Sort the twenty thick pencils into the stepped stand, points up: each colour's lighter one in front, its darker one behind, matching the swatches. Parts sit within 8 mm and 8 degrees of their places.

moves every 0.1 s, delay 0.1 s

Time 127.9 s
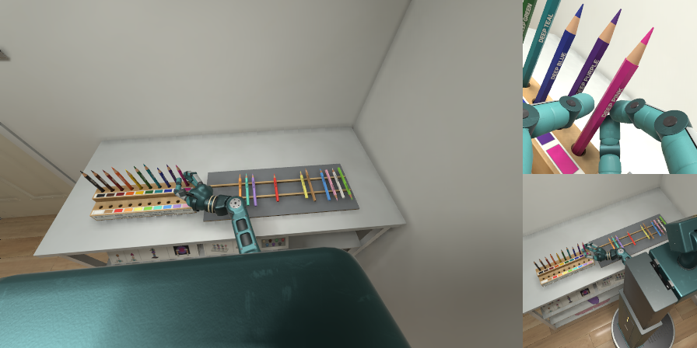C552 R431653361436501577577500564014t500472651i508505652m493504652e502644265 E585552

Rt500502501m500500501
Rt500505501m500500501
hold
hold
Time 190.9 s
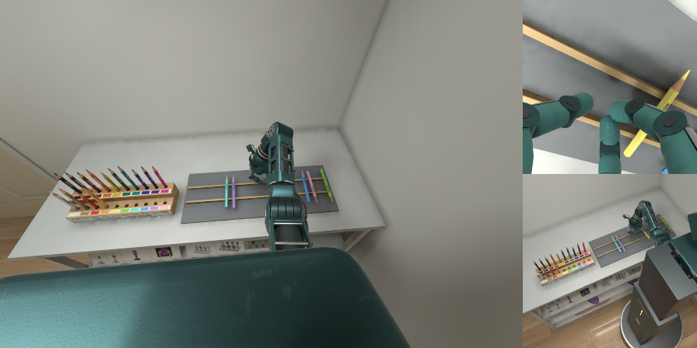C552 R507666367513599501599487507012t500474653i508504653m493504653e517614302 E585552

B533500501
B522500501
B510500500
hold
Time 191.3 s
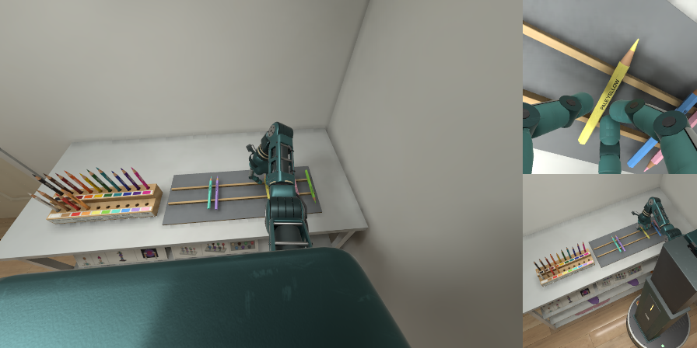C552 R506666367513599501599487507012t500474653i508504653m493504653e515614302 E585552

hold
R499498500 B500500500
R501497500
R501499500
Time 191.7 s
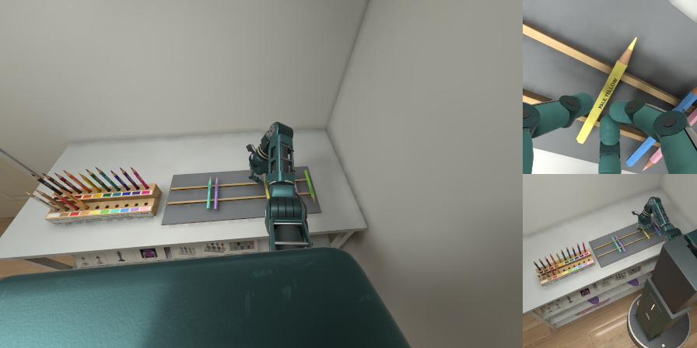C552 R507666367514599501599486507012t500474653i508504653m493504653e516614302 E585552

R500501500500500499500
hold
R499500500
hold
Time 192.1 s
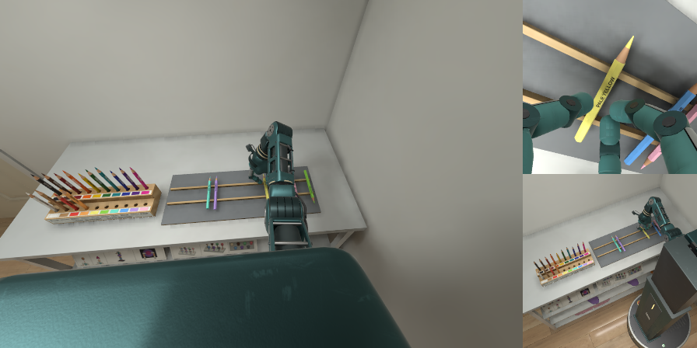C552 R507666367515599501599485507012t500474653i508504653m493504653e515614302 E585552

hold
R502507502500496501500
R503514504500493501500
R504515503
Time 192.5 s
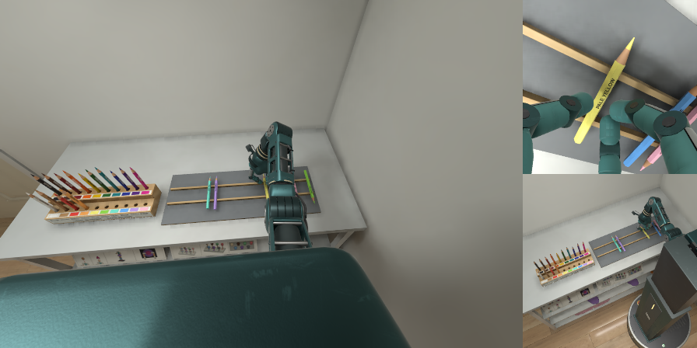C552 R507668368514599502598486511012t500474653i508504653m493504653e516612303 E585552

R503514501
R502511500
R501508500
R501505500
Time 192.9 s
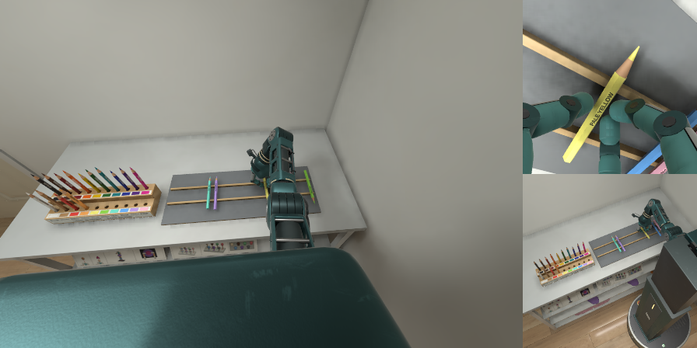C552 R508673368514599502598486513012t500474653i508504653m493504653e516611303 E585552

R501503501
hold
hold
R500500499
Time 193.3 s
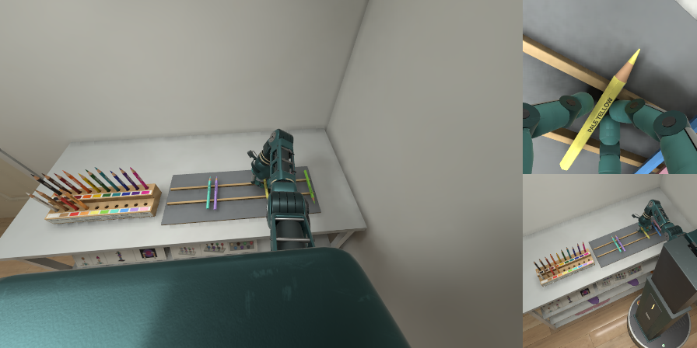C552 R509675368514599502598486513012t500474653i508504653m493504653e516611304 E585552

hold
hold
Rt500506500
hold
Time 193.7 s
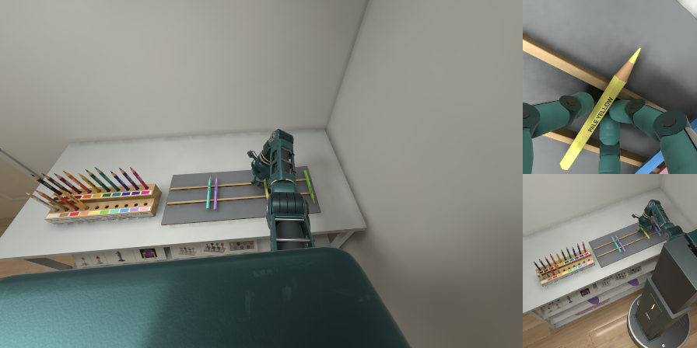C552 R509675368514599502598486513012t500476653i508504653m493504653e516611303 E585552

hold
Rt500504500
Rt500505499
Rt500506498i498499499m501500499
Rt500506497m501499498
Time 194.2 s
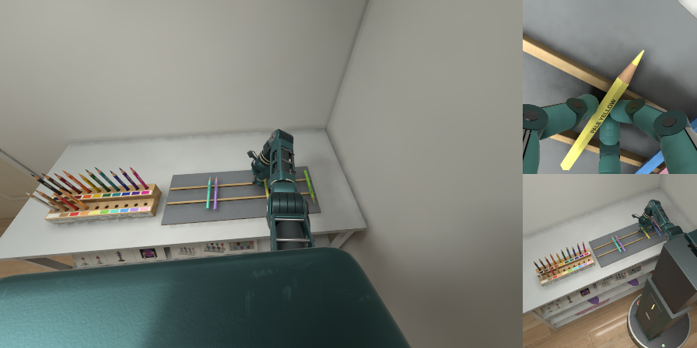C552 R509675368514599502598486513009t500480653i508505653m492504653e516611303 E585552

Ri497498498
Rt500505496m502499497
Ri496498497m503498498
hold
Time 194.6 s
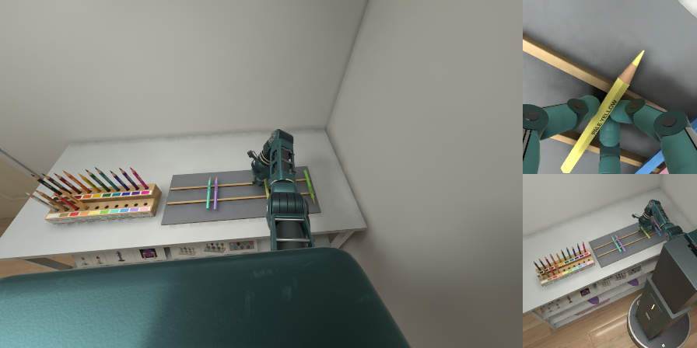C552 R509675368514599502598486513008t500481652i507504652m492505651e516611303 E585552

hold
R499492500
R497483500501499501500
R488477500503498505500
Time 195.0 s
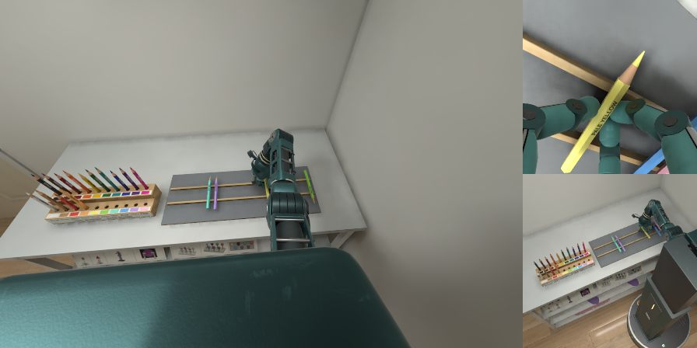C552 R508672368513599502598486513008t500481651i507504652m492504652e516612303 E585552

R477475500506498510500
R462481500512496516500
R449487498517494522500
R440489495521492525500
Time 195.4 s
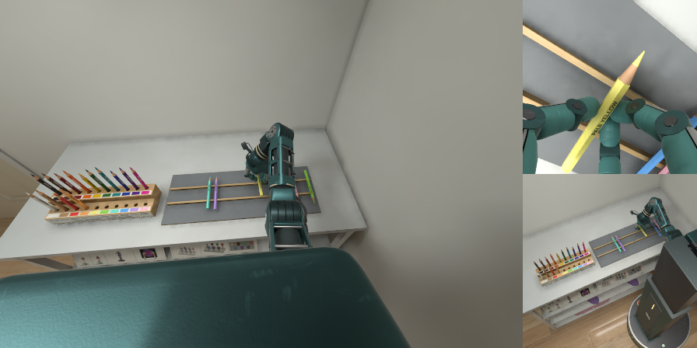C552 R498664369499599513599499516008t500481651i507504652m492504652e515618299 E585552

R436489492524491525500
R435488487527491524500
R435488484530490523500
R435489480532491521500
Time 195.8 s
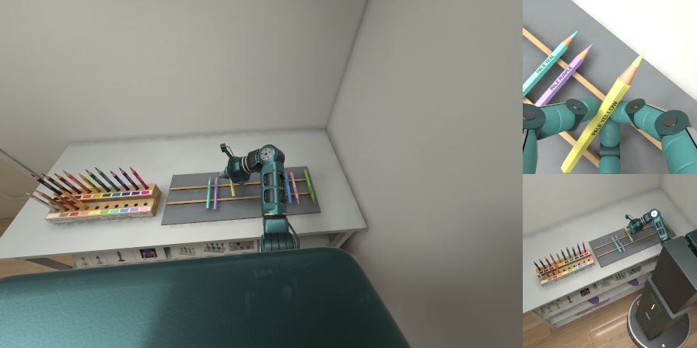C552 R466657365457577547589527537008t500481651i507504652m492504652e510637279 E585552

R437489477534492518500
R439490474535494514500
R443491472534496510500
R449490472532498507500
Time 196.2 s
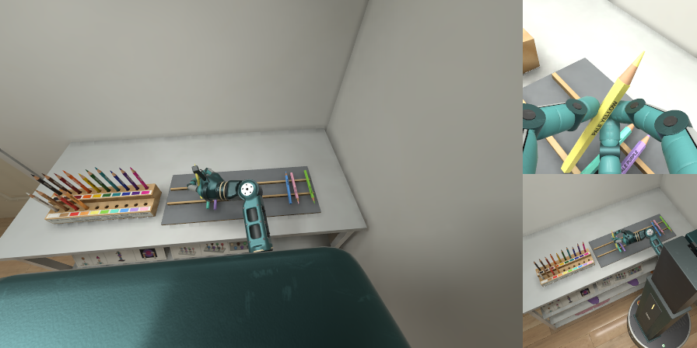C552 R438651356437535570578522559008t500481651i507504652m492504652e505646261 E585552

R455490474530500504500
R467492481522500502500
R479495487514500501500
R491497494507500501500
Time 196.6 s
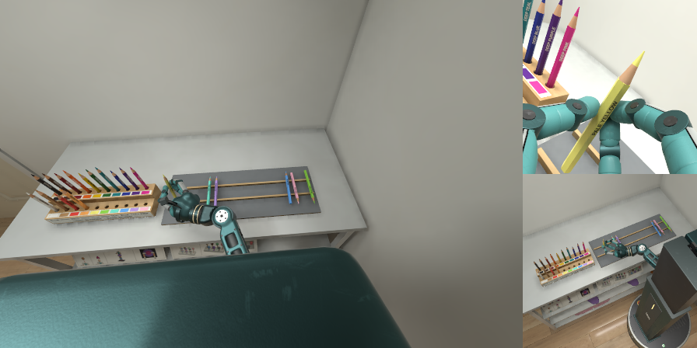C552 R421646346436503577577502564008t500481651i507504652m492504652e502648254 E585552

R498499498
hold
hold
B497500500
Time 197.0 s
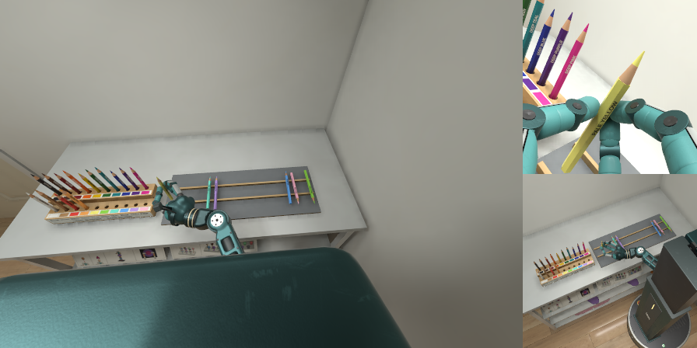C552 R419645345436500577577500564008t500481651i507504652m492504652e501648254 E585552

B489500500
B477500500
R497501500 B465500500
B455500500
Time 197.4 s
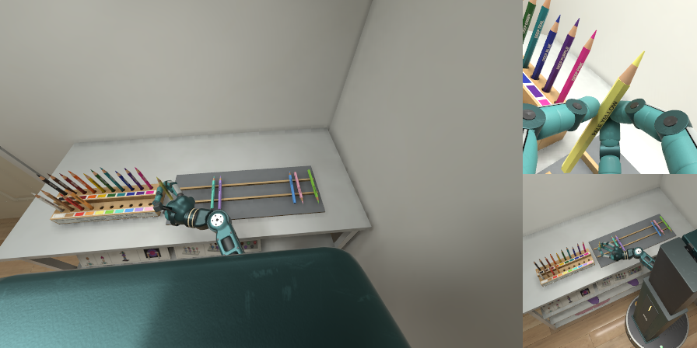C552 R419645345436499577577500564008t500481651i507504652m492504652e502648254 E585552

B447500499
B441500499
B438500499
B437500499
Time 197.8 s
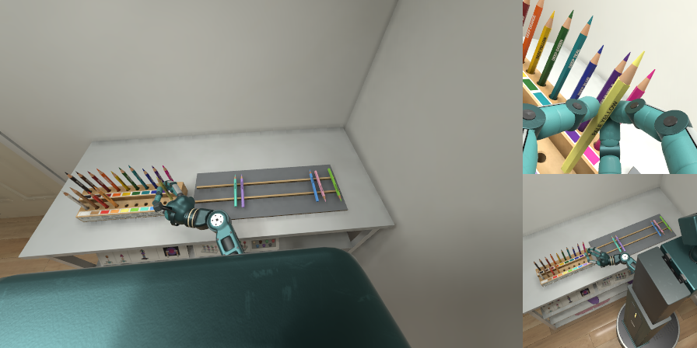C552 R419646345436500577577500564008t500481651i507504652m492504652e504648254 E585552

B438500499
B442500500
B448500500
B457500499
